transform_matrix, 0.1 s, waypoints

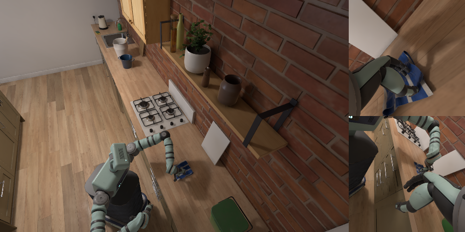R 431 -168 146, -1 0 -100, 0 100 0, 40, tips 12 13 104, 18 66 105, 3 66 106. L 548 238 20, 1 1 -100, -66 -75 -1, 40, tips 13 -13 104, 18 -65 105, 4 -66 105. Camera 697 -514 1590, -21 65 -73, 94 34 3
right matrix: -1.000 0.003 -0.010 0.431 0.003 1.000 0.001 -0.168 0.010 0.001 -1.000 0.146; gripper: 0.040; thumb: 0.012 0.013 0.104; index: 0.018 0.066 0.105; middle: 0.003 0.066 0.106
left matrix: 0.750 -0.661 0.005 0.548 -0.661 -0.750 0.008 0.238 -0.001 -0.010 -1.000 0.020; gripper: 0.040; thumb: 0.013 -0.013 0.104; index: 0.018 -0.065 0.105; middle: 0.004 -0.066 0.105

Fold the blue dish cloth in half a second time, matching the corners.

right matrix: -1.000 -0.001 -0.012 0.431 -0.001 1.000 0.003 -0.168 0.012 0.003 -1.000 0.146; thumb: 0.013 0.013 0.104
left matrix: 0.716 -0.698 0.005 0.547 -0.698 -0.716 0.008 0.237 -0.002 -0.009 -1.000 0.042; thumb: 0.013 -0.014 0.104; middle: 0.004 -0.065 0.105
